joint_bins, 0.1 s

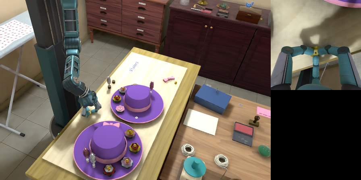R joints 57 26 59 40 -89 84, 374 -326 11, 0 0 -100, -81 -59 0, 13, tips 0 -15 136, 13 7 137, -13 8 137. Torso joints 837. Base. Camera 931 -1026 1001, -28 68 -68, 90 42 5

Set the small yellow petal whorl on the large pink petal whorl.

128 128 128 128 128 128 16 128 130 128 128 128 128 126 129 127 128 128 128 128
